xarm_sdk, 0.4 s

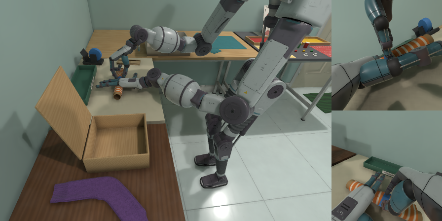R 673 -141 834, 0 31 -95, 100 4 1, 7, tips 21 39 153, 23 79 155, 9 54 92. L 679 -79 733, 46 -7 -88, -88 0 -47, 119, tips 155 -9 50, 37 -177 119, 6 -190 125. Base. Camera 555 830 1384, -13 -76 -64, -99 12 6
right.set_servo_cartesian([673.4, -140.9, 833.7, 179.4, -18.0, 92.6])
right.set_gripper_position(52)
right.move_thumb(21.3, 38.6, 152.9)
right.move_index(23.3, 78.6, 155.0)
right.move_middle(8.9, 53.9, 92.5)
left.set_servo_cartesian([679.4, -79.4, 733.5, -152.2, -3.8, -92.0])
left.set_gripper_position(850)
left.move_thumb(154.9, -8.9, 49.5)
left.move_index(37.3, -177.3, 119.2)
left.move_middle(6.3, -189.8, 125.4)
base.move(0.0, 0.0, 0.0)

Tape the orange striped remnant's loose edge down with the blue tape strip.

right.set_servo_cartesian([683.0, -141.2, 832.8, 197.7, -18.3, 86.8])
right.set_gripper_position(50)
right.move_thumb(21.4, 38.4, 152.9)
right.move_index(23.9, 78.0, 154.8)
right.move_middle(8.9, 54.0, 92.6)
left.set_servo_cartesian([679.2, -79.4, 732.2, -152.2, -3.8, -92.0])
left.move_thumb(155.0, -8.8, 49.6)
left.move_index(37.9, -177.8, 119.1)
left.move_middle(6.1, -189.6, 125.3)
base.move(-0.1, 0.0, 0.0)
